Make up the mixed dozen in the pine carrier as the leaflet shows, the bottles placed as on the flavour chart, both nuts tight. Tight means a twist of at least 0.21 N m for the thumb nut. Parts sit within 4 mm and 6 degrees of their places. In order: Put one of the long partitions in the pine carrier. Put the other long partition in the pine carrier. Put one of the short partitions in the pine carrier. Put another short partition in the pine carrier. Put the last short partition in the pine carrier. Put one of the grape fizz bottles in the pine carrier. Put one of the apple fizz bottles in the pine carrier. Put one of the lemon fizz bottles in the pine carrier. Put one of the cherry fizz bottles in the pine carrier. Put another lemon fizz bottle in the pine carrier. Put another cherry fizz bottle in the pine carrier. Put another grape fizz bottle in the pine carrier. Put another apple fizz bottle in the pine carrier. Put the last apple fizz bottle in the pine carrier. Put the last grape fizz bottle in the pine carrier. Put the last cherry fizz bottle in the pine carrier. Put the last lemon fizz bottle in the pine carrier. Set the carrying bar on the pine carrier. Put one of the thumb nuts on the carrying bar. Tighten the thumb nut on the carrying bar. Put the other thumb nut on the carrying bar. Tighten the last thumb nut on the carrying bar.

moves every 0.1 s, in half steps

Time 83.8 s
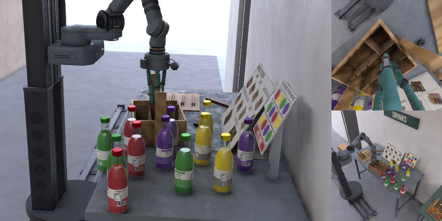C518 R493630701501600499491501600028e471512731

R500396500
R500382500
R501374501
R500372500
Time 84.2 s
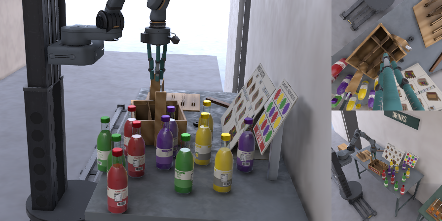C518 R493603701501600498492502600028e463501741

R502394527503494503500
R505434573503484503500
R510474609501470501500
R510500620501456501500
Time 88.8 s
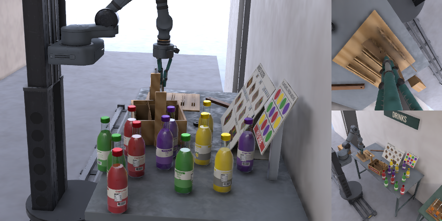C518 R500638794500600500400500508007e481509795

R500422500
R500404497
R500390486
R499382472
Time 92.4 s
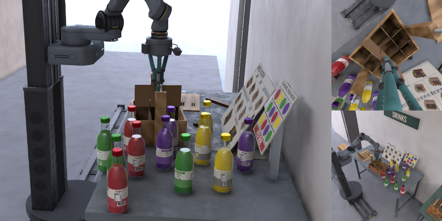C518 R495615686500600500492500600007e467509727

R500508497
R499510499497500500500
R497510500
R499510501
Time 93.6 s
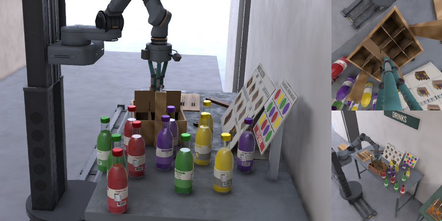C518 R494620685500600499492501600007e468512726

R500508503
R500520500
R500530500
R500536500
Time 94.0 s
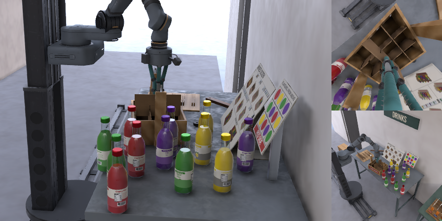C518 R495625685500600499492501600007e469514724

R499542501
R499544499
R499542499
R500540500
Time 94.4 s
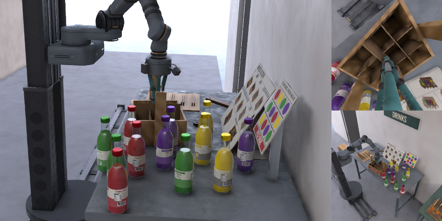C518 R494635685500600499492501600007e472519721

R499532501
R500524500
R500514500
R500508500
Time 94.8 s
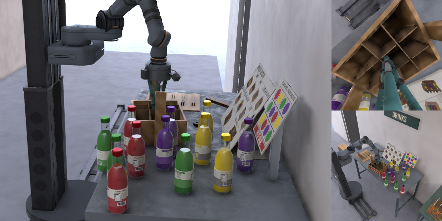C518 R494640685500600499492501600007e473522720

hold
hold
R500502500500500500521
hold
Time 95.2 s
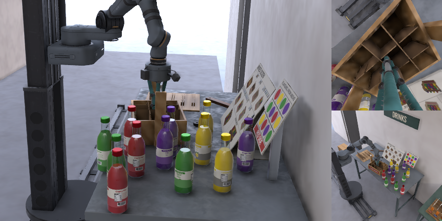C518 R494640685500600499492501600010e473522720

hold
R500500500
hold
hold
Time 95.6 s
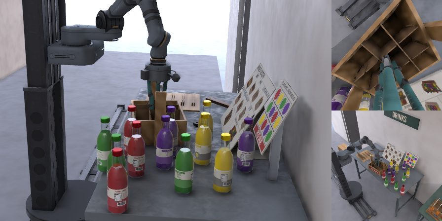C518 R494640685500600499492501600028e473522720

R500496500
R500476500
R501452501
R500424503
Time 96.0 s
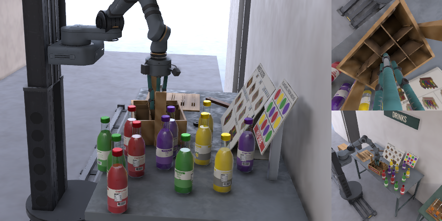C518 R494632686500600499492501600028e472519721

R499406507
R499392518501496501500
R500388535501492501500
R497394558501484501500
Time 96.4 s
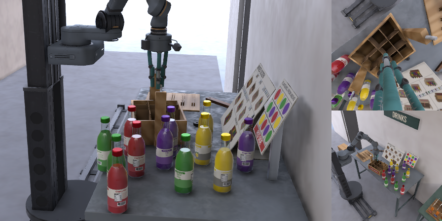C518 R494609691501600498488502599028e466506732

R495404578501474501500
R494422594501462501500
R493438603503454503500
R494454608503450503500
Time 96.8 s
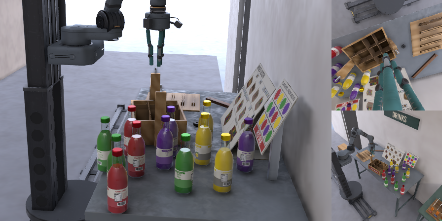C518 R493592712501600498459502591028e457496751

R493468609503448503500
R493494612503452503500
R492522611503458503500
R494564585503472503500
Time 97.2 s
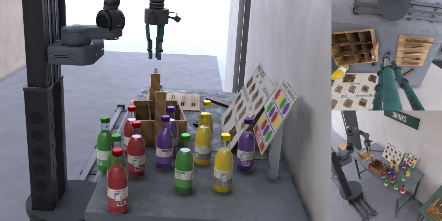C518 R491594736500600499431501572028e451492768

R496600554
R498620526503498500500
R499620507
R499604501500500500500
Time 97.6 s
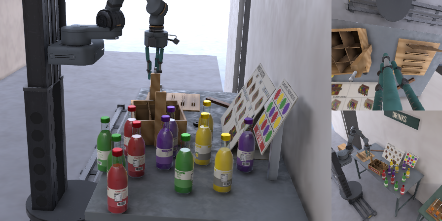C518 R491619741499600500429499570028e462497763

R500586500
R500562500
R499542499
R500520497
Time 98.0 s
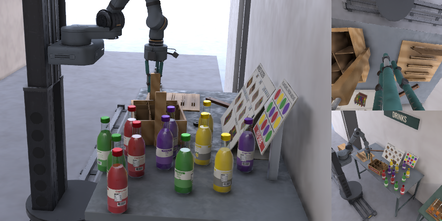C518 R491631741499600500429499571028e472504756

hold
R500500500
hold
hold
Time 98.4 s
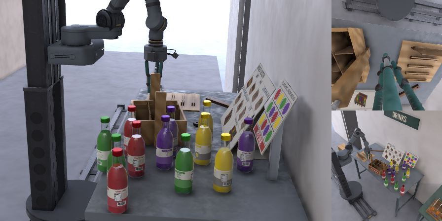C518 R491632741499600500429500571028e472505756

R500490500e500488497
R500472500e499472499
R500460500e496462502
R500460500e496462504
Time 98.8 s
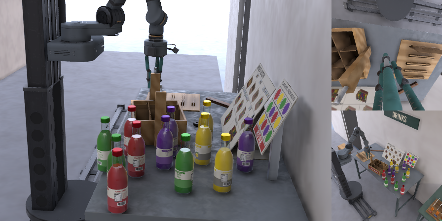C518 R491625741500600500429500571028e472499756

R500468500e501466499
R500482500e508478494
hold
hold
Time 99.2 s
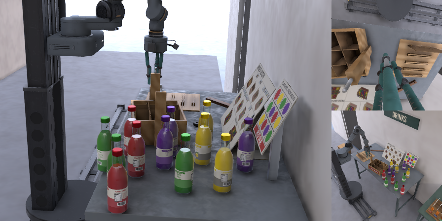C518 R491622741499600500429500571028e473494756

hold
hold
R498490520500496500500
R495482543500492500500
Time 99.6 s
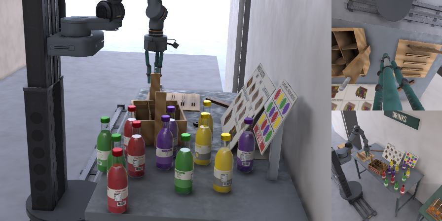C518 R491621744499600500428500569028e472494757

R495484569500482500500
R494492588500468500500e488494574
R494500596500458500500e487502584
R491506602500454500500e488504582
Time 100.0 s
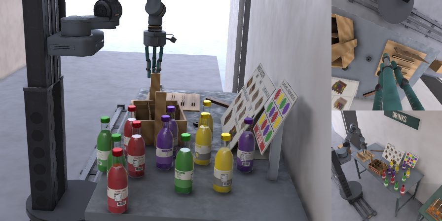C518 R489619763500600500412500548028e469492773

R491510602500452500500e485506582
R491512599501452499500e484514578
R493516598501456499500e489514572
R491520594500464500500e502516565
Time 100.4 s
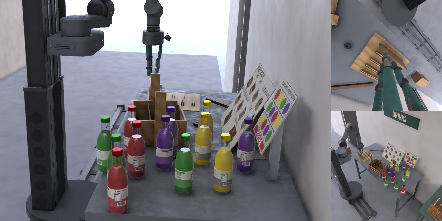C518 R488623785501600500401501516028e466494790

R495522575500476500500e506516552
R497522552501488501500
R498518531
R499510513501500499500
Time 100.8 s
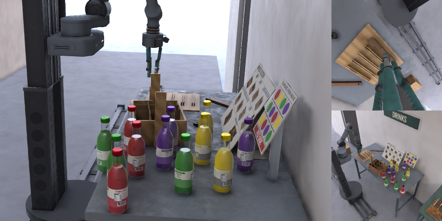C518 R487627795500600500400500507028e468497799

R500504503
hold
hold
R500520500
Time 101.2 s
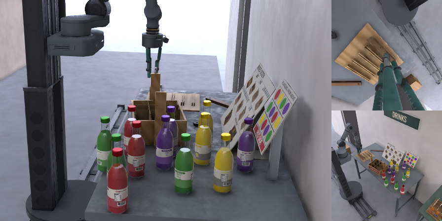C518 R487627796500600500400500507028e468498799

R500540500
R500550500
R501550501
R499538501
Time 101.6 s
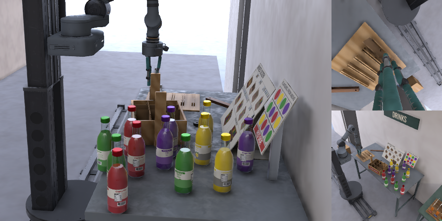C518 R487639796500600500400500507028e475506798

R499522501
R500510500
hold
hold
hold
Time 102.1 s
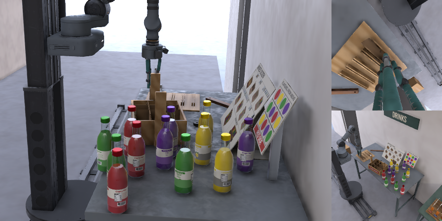C518 R487641796500600500400500507028e477509798

R500500500500500500472
hold
R500500500
hold
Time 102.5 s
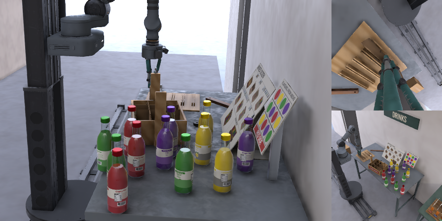C518 R487641796500600500400500507012e477509798

hold
hold
hold
hold
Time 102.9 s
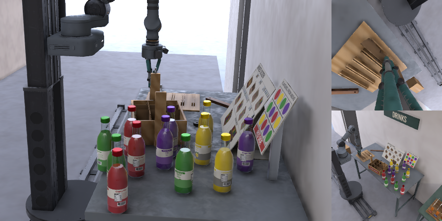C518 R487641796500600500400500507008e477509798

R500488500
R500466500e459474508
R500440500
R499416501
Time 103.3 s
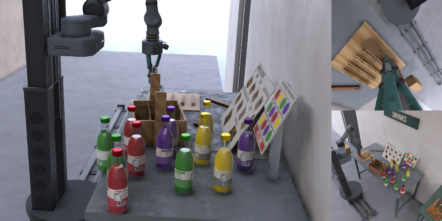C518 R487633796501600500400501508007e470503799

R499402499
R499392499
R489390497500490503500
R474394495500474503500
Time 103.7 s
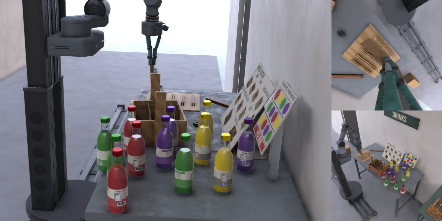C518 R486613796501600500400501506007e452488801

R467404494501460501500
R467418494500452503500
R472432492500454503500
R476442494500462503500
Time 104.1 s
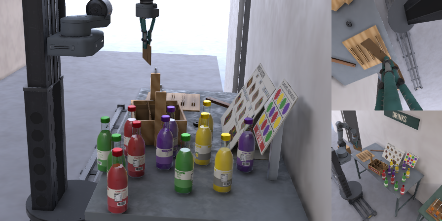C518 R479591794501600500404501472007e432481803

R477454495500472503500
R480468495500480503500
R487482496499488501500
R494494497499496501500
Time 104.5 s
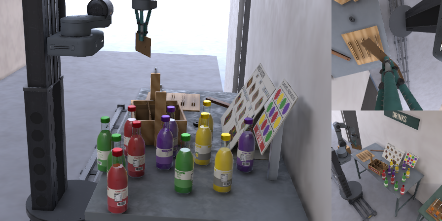C518 R475584793501600500409501458007e424480804

hold
hold
hold
B500498500
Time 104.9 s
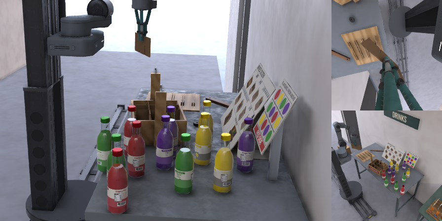C518 R474583793500600500410500457007e424480804

B500492500
B500483499
B500473499
B501464499
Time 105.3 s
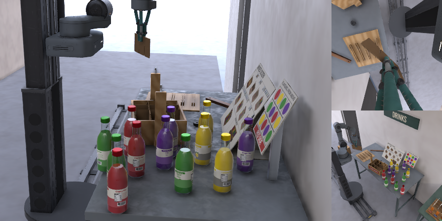C518 R474583787500600499410500457007e424480797

B501457499
B500450498
B500445498
B501440498
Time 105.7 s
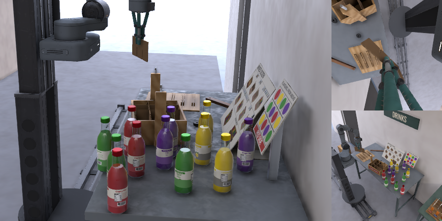C518 R472583764500600500409500458007e422480775

B501436498
B501433498
B502433497
R500498500 B501433497
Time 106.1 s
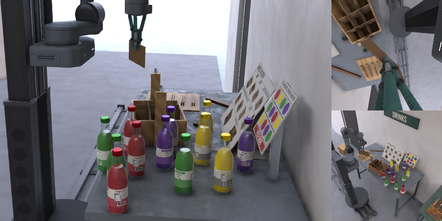C518 R471583738500600500409500458007e421480745

B501434498
B502436498
B502440498
B501445498
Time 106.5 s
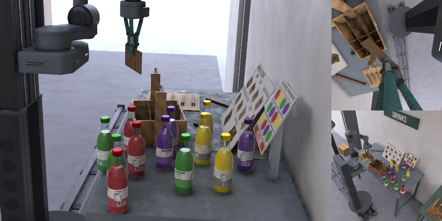C518 R469583705500600500409500459007e418480717

B501451498
B502458499
B501465499
B501473499
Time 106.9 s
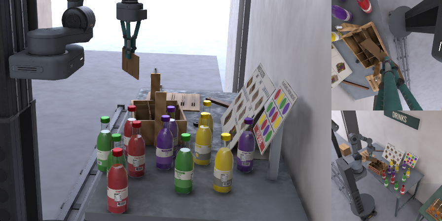C518 R467583685500600500409500460007e417480697

B501485499
hold
hold
hold
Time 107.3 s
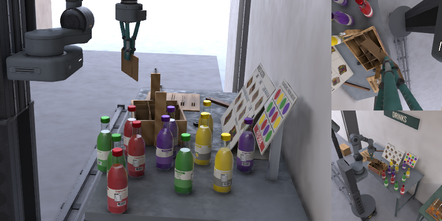C518 R467583681500600500408500460007e417480693

hold
hold
hold
hold
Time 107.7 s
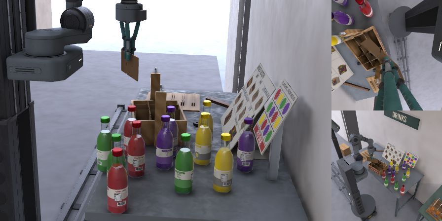C518 R467583682500600500408500460007e417480694

R513494495500492500500
R525490488500482500500
R533496482500472500500
R536506482500462500500
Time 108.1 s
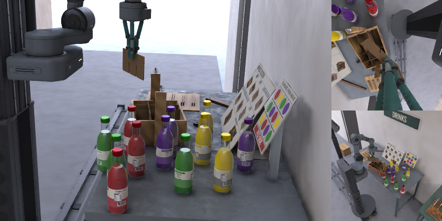C518 R472582679500600500414500448007e421480692

R536510485501454499500
R536512485501450499500
R532514484501448499500
R532514484501448499500
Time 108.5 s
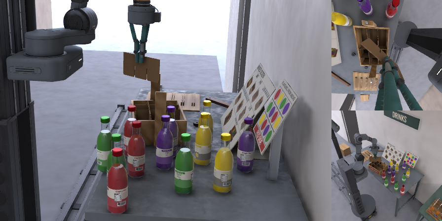C518 R479585676500600500440500420007e430481688

R534516485501448499500
R532518486500448500500
R534520485499448499500
R535524484500448497500
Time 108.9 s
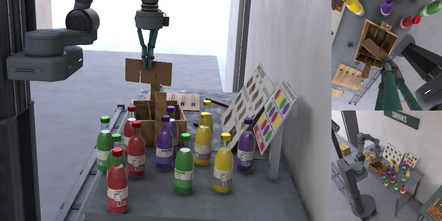C518 R487589673499600500476500403007e439482684

R541534481501448499500
R546546478501454499500
R536568482501472499500
R520586491
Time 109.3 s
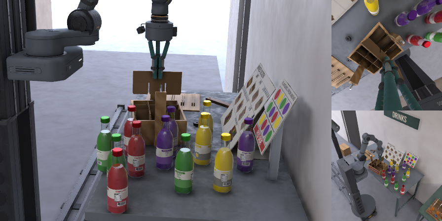C518 R495600668499600500508500400007e454486678

R506578500
R499560501
R497538500
R497520500
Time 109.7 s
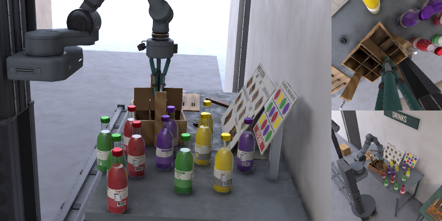C518 R496614668500600500508500400007e463492676

R500506500
hold
hold
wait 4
R500502500
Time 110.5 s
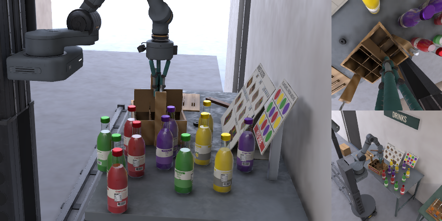C518 R496615668500600500508500400007e464492676

R501506501
R503510503499500499500
R504512501
R500512500
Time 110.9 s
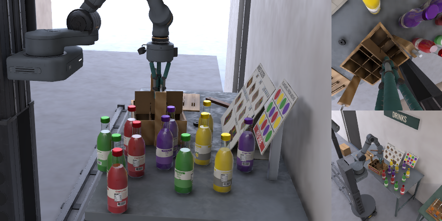C518 R497617668501600500508500400007e465494676

R500510500
R500510500
R500510500
R500512500
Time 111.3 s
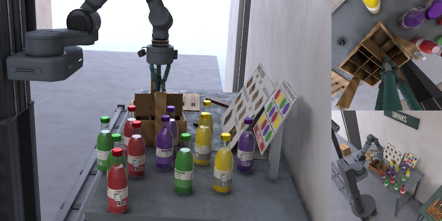C518 R497619668501600500508500400007e467495676

R500510500
hold
hold
R500510500
